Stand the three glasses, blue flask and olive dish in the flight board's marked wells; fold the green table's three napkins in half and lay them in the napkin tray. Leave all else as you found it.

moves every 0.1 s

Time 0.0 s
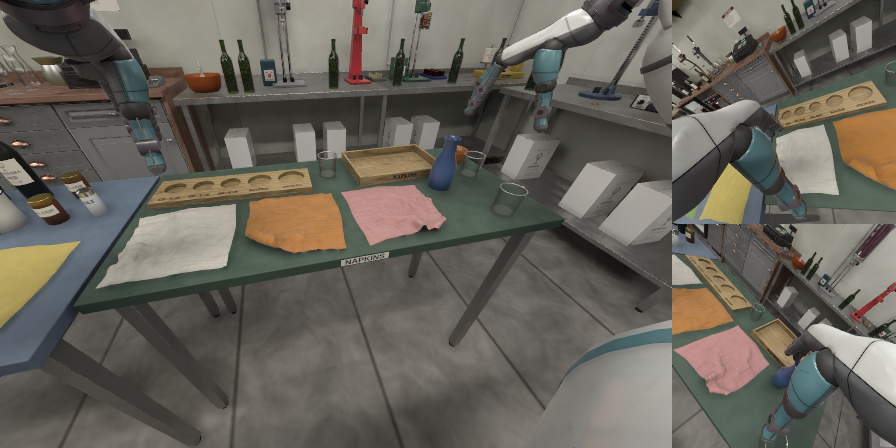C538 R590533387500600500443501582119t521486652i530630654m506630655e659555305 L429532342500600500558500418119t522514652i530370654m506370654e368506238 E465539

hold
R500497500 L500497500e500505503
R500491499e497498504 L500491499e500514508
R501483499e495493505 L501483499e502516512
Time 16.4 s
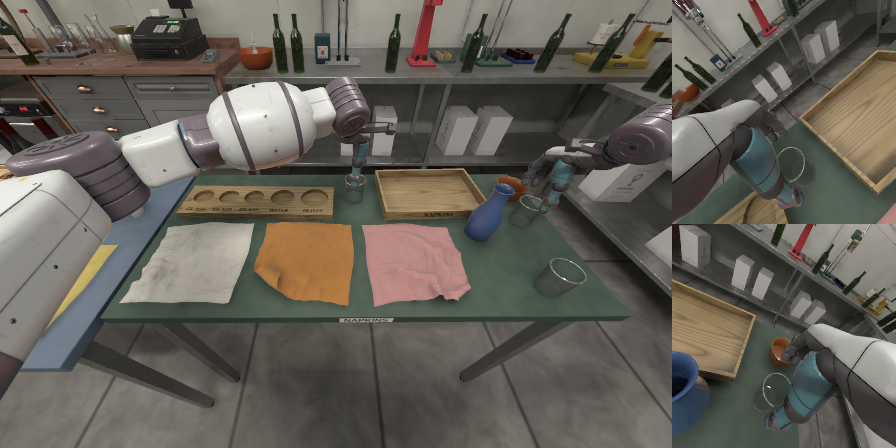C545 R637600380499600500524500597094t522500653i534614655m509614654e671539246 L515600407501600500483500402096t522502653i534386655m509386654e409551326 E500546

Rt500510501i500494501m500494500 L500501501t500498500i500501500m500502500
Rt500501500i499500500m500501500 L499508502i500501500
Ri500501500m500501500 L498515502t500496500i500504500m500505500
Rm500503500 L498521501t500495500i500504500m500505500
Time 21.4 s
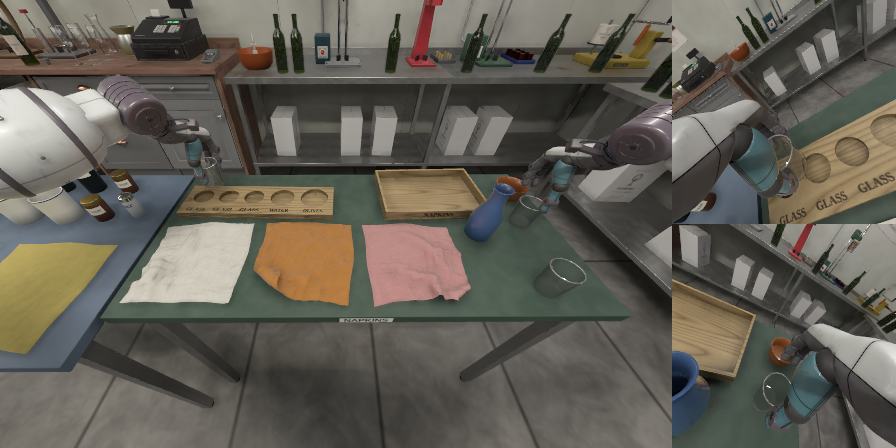C545 R637600380499600500524500597092t521501653i534614655m509614654e671539245 L405598403500600500504500400053t521482653i534409654m508408654e347546276 E500546

L469514499
L485518500
L497513500
hold
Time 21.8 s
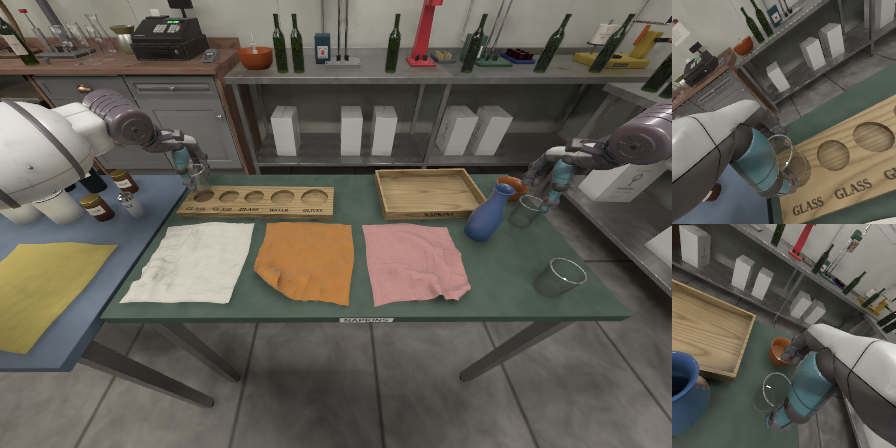C545 R637600380500600500524500597092t521501653i534614655m509614654e671539245 L394604403500600500506500400053t521482653i534409654m508408654e345548273 E500546

hold
Li497511498m501510498
hold
L500502499
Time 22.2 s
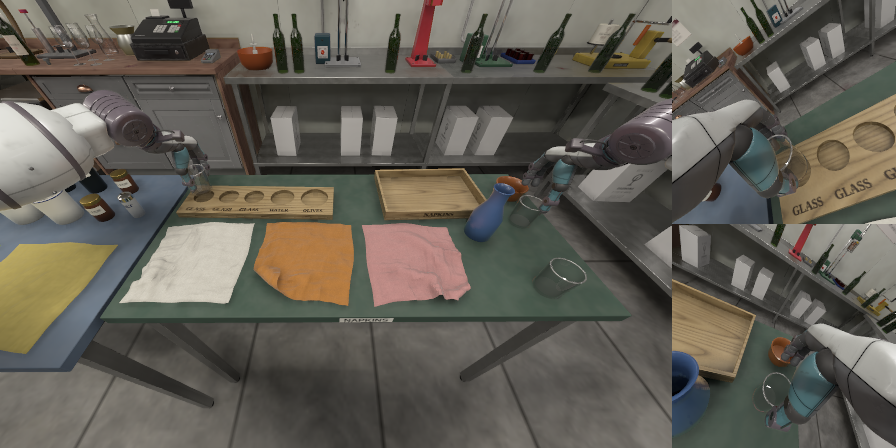C545 R637599380499600500524500597092t521501653i534614655m509614654e671539245 L394604403500600500506500400053t521482653i534409654m508408654e345548273 E500546

L500504498
L499506497
L499505497
L499505498
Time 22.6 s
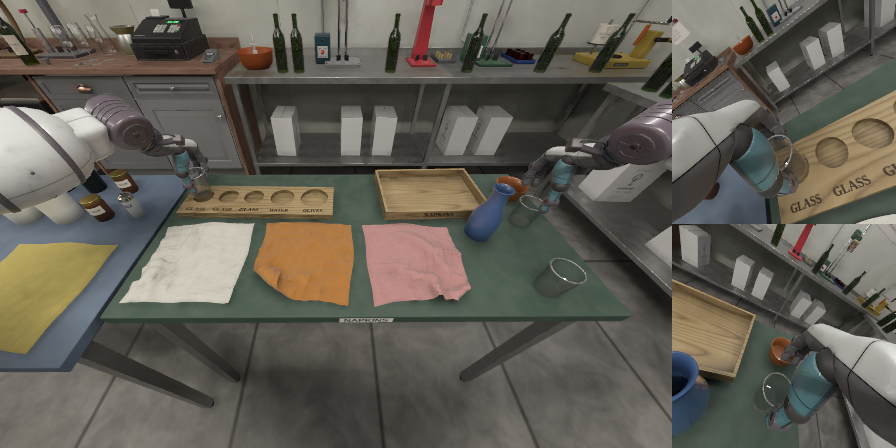C545 R637600380499600500524500597092t521501653i534614655m509614654e671539245 L394606402500600500506500400053t521482653i534409654m508408654e345548272 E500546

L500505499
L500506500
L500506500
L500506500
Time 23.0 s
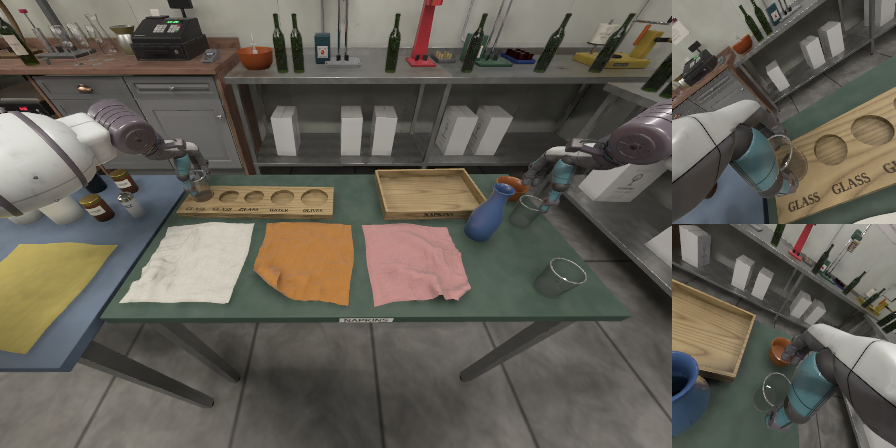C545 R637600380499600500524500597092t521501653i534614655m509614654e671539245 L394608401500600500506500400053t521482653i534409654m508408654e345549272 E500546

L500506500
L500506500
L500507500
L500500500
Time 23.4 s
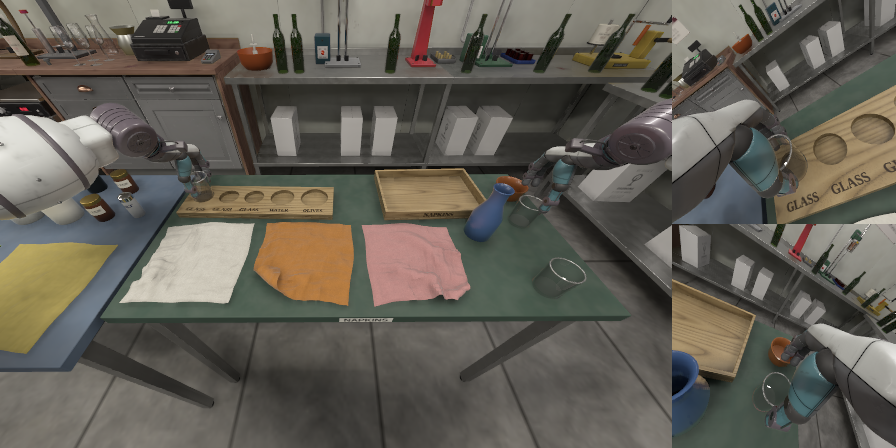C545 R637600380499600500524500597092t521501653i534614655m509614654e671539246 L394609402500600500506500400053t521482653i534409654m508408654e345550272 E500546

hold
hold
hold
hold
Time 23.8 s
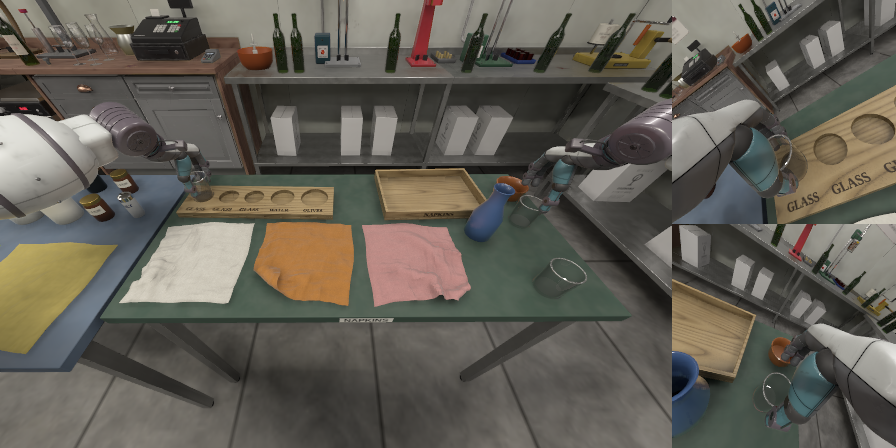C545 R637600380499600500524500597092t521501653i534614655m509614654e671539245 L394609402500600500506500400053t521482653i534409654m508408654e345550272 E500546

hold
Lt500488499i499506499m501505499
Lt500499500i500501500m500501500
Lt500501500i500499500m500499500
hold
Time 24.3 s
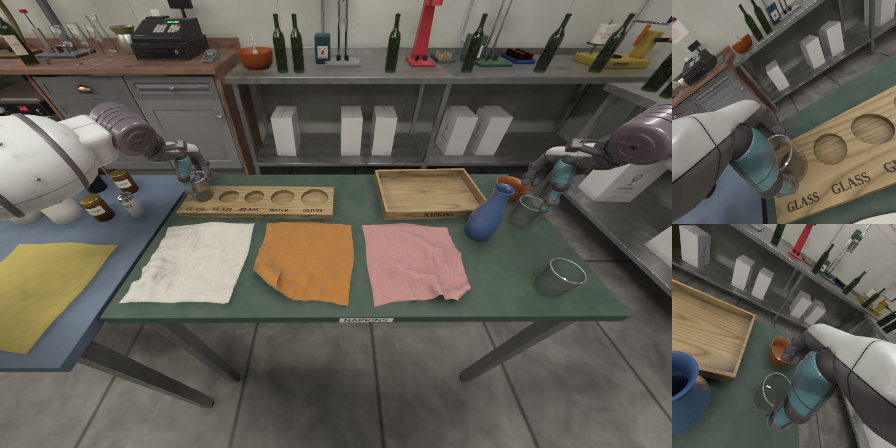C545 R637600380499600500524500597092t521501653i534614655m509614654e671539245 L394609402500600500506500400056t521483653i534407654m508406654e345550272 E500546

Lt500501500i499499500m500499500
Lm500499500
Lt500504500i500496500m500496500
Lt500507500i500489500m501489500
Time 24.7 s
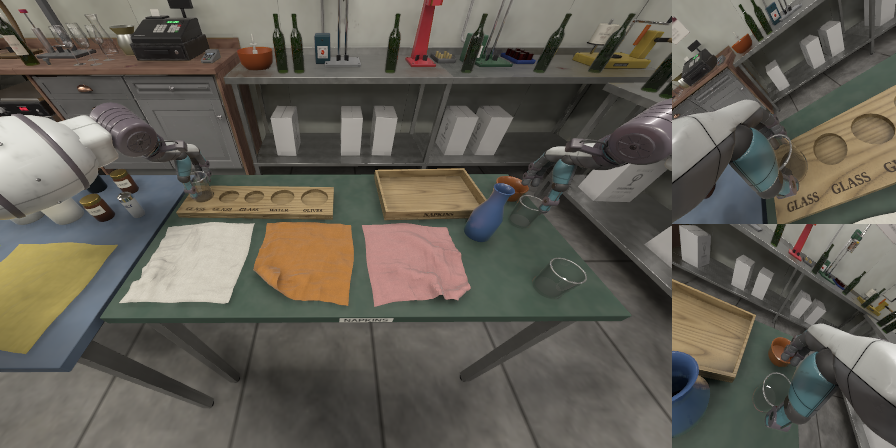C545 R637600380499600500524500597092t521501653i534614655m509614654e671539245 L394609402500600500506500400061t521486653i534405655m508403655e345550272 E500546

Li500489500m501491500
Lt501502500i500494500
Lt501499500
hold
Lt500498500
Lt500499500
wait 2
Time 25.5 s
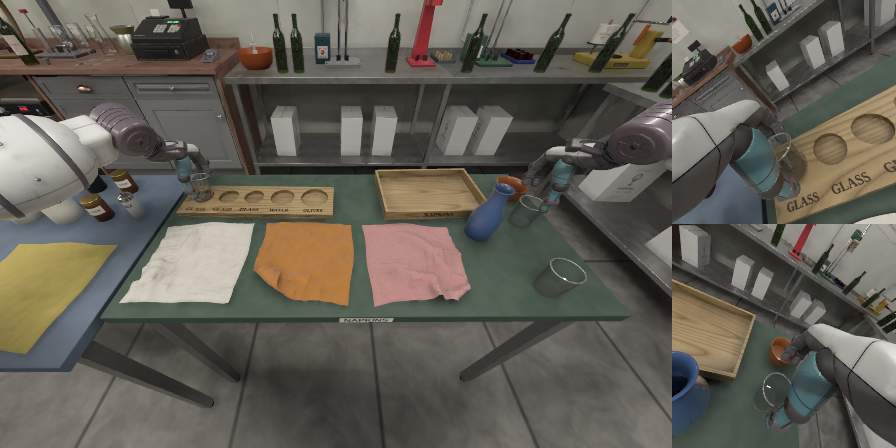C545 R637600380499600500524500597092t521501653i534614655m509614654e671539245 L394609402500600500506500400072t522488653i534396655m509396655e345550272 E500546

R501508500t500503500i500498500m500497500 L500490500
R503517500t500505500i500496500m500495500 L499478498
R503524499m500495500 L496467490
R502524499t500505500i500496500m500495500 L492463479
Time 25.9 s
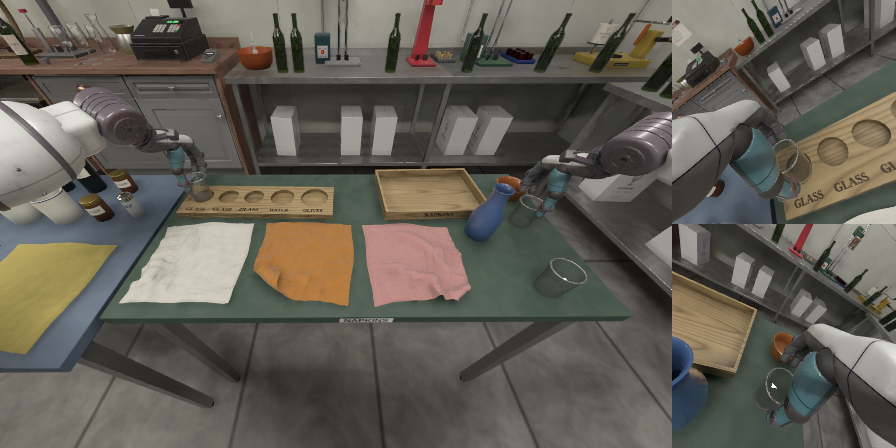C545 R638607380499600500524500597084t522506653i534610655m509609655e670540245 L393600399500600500506500400072t522488653i534396655m509395655e344548270 E500546

R500522499t500504500i500496500m500495500 L486467466500501500500
R499518500t500504500i500496500m500495500 L482475455e480485459
R499511500t500504500i500496500m500495500 L479480450e479486451
Rt500504500i500496500m500495500 L480480449499501499500e481487449
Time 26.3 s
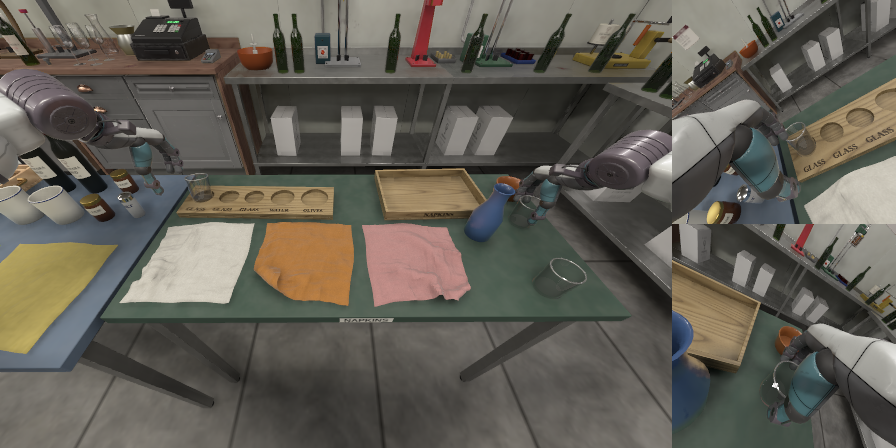C545 R638613380499600500524500597073t522511653i534605655m509603655e670542246 L386589381499600501505501400072t522488653i534396655m509396655e336542254 E500546

Rt500504500i500496500m500495500 L480480449e483488447
Rt500504500i500496500m500495500 L480480449499502500500
Rt500504500i500495500m500495500 L480480449
Rt500504500i500495500m500495500 L479480449
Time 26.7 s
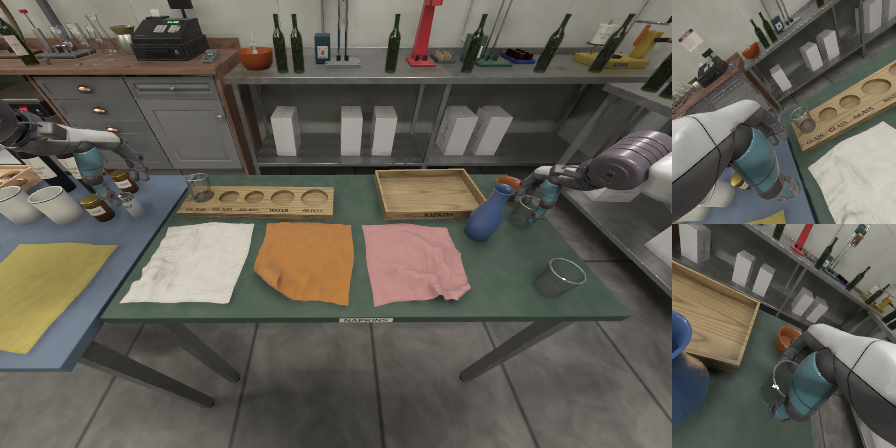C545 R638613380499600500524500597063t522515653i534600655m509597655e670542246 L378581360499600501503501400072t522488653i534396655m509396655e331538233 E500546

Rt500504500i500495500m500495500 L479480449499501499500
Rt500504500i500495500m500495500 L480480450
Rt500499500i500495500m500499500 L481483451499501499500e499492446
Ri500494500 L482488455e502494450
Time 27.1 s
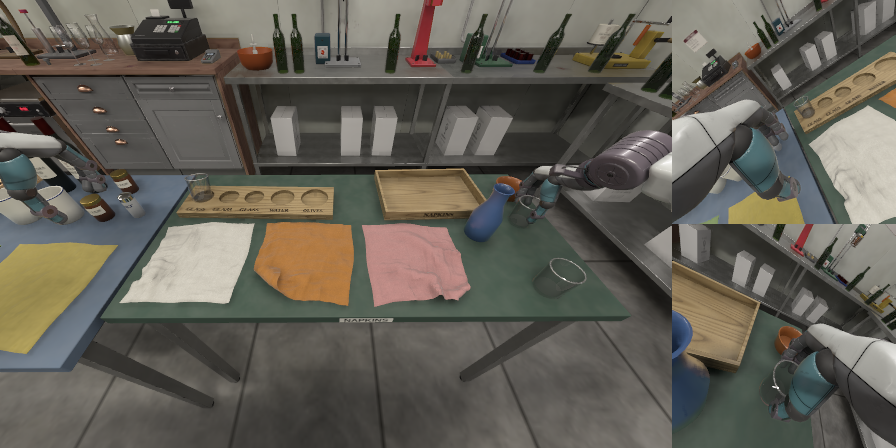C545 R638613380499600500524500597058t522516653i534595655m509594655e670542246 L371574342500600501502501400072t522488653i534396655m509396655e329533210 E500546

Ri500494500m500501500 L487501470e502497464
Rt500506499i500498499m500497499 L493513485499501500500e502497482
Rt501516499i499496499m500493498 L498513496e500500493
Rt501523497i499493498m500490497
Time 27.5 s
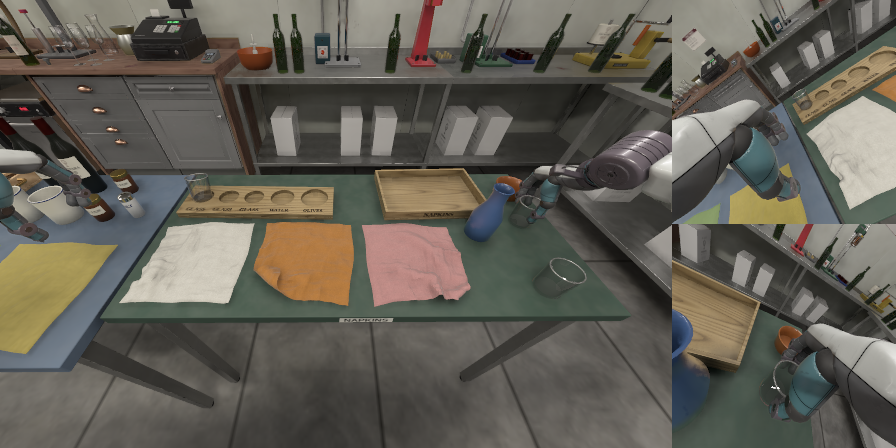C545 R638613380499600500524500597056t522516653i534592655m509593654e670542246 L368577333500600500501500400072t522488653i534396655m509396655e330532199 E500546

Rt501523497i499490498m500490497 L500500501
Rt501523496i499488498m500488497
R500498499t501522497
R500490500
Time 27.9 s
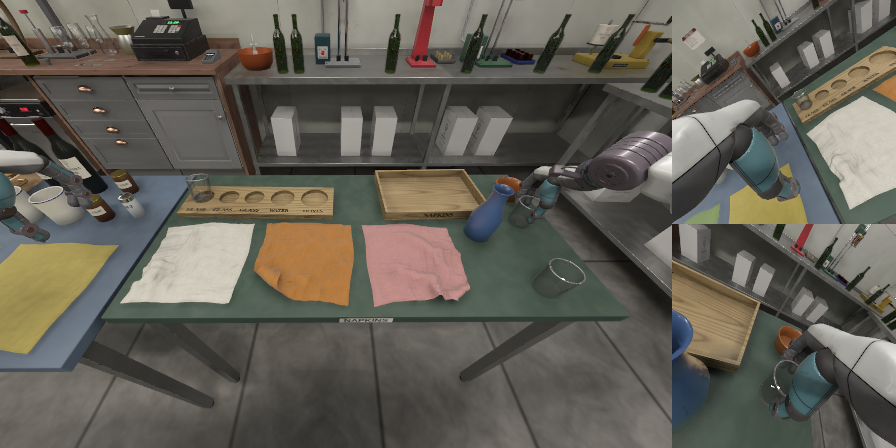C545 R638613380499600500524500597054t521518653i534592654m509593654e670542246 L368577333500600500501500400072t522488653i534396655m509396655e330532200 E500546

R498479501
R490467506
R480463511500499500500
R466473520500497500500
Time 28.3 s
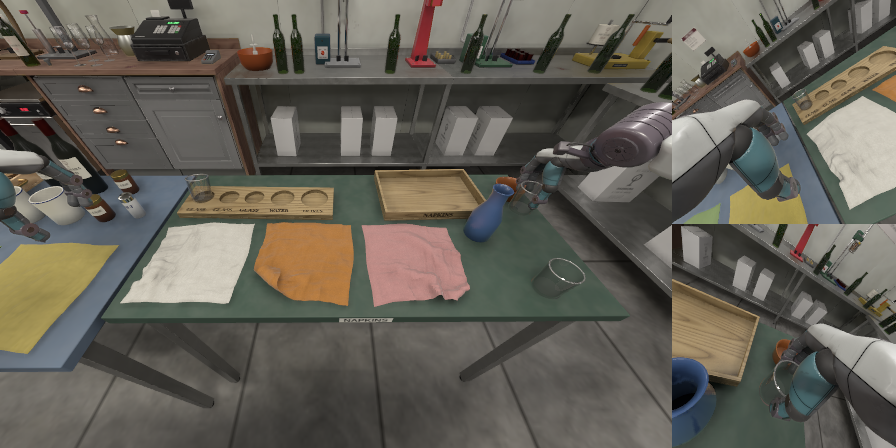C545 R632600383499600501523499597054t521518653i534592654m509593654e670541248 L368577333500600500501500400072t522488653i534396655m509396655e330532200 E500546

R456488526500497500500e488499537
R450499529499497500500
R450499529500497500500
R449499527500497500500
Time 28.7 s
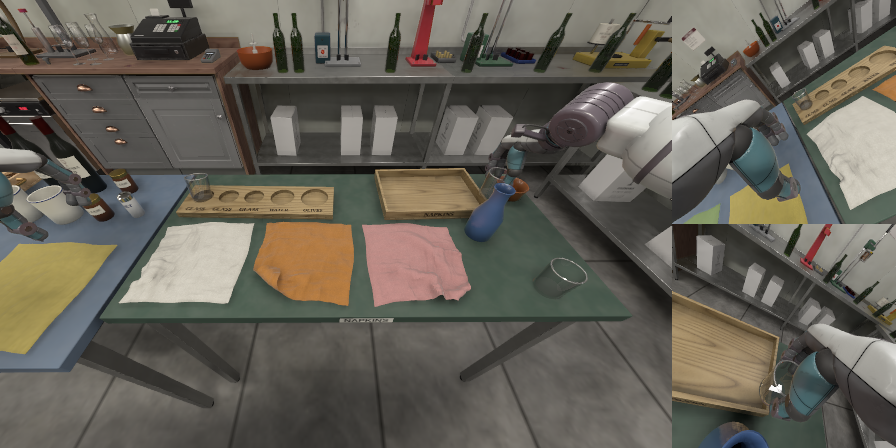C545 R612598394499600500518500598054t521518653i534592654m509593654e664541264 L368577333500600500501500400072t522488653i534396655m509396655e330532199 E500546

R449500525500497500500t502523496
R448500524500497500500e479501538
R447500522501497500500e477499538
R445499517501497499500
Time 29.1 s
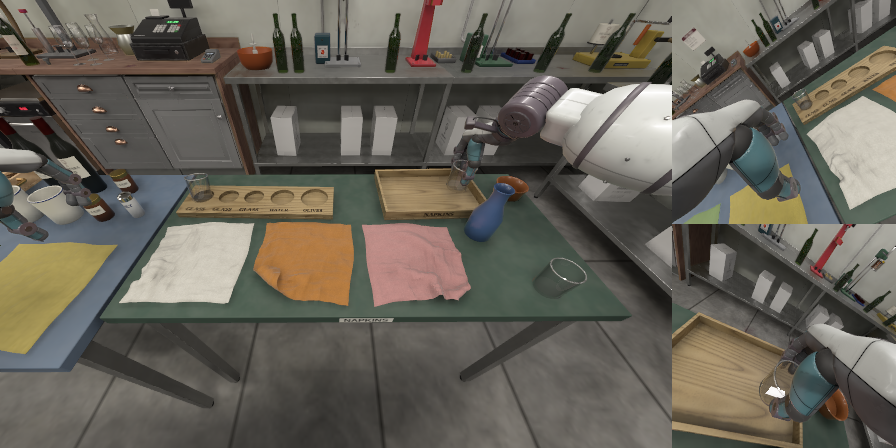C545 R591598404499600500514500599054t522518653i534592654m509593654e655542280 L368577333500600500501500400072t522488653i534396655m509396655e330532200 E500546

R444500511500497500500
R443500506500497500500
R443500503500497500500e477501528
R442500501501496500500e477498527
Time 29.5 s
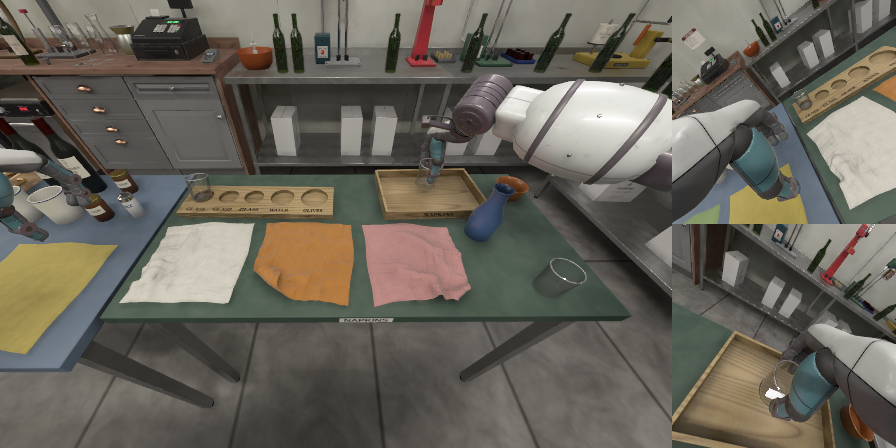C545 R567598406500600500510500599054t522518653i534592654m509593654e645543293 L368577333500600500501500400072t522488653i534396655m509396655e330532200 E500546

R443499500501496500500e475499527
R442500499500497500500e473502527
R442499499500497500500e471502527
R443501499500497500500e469503527
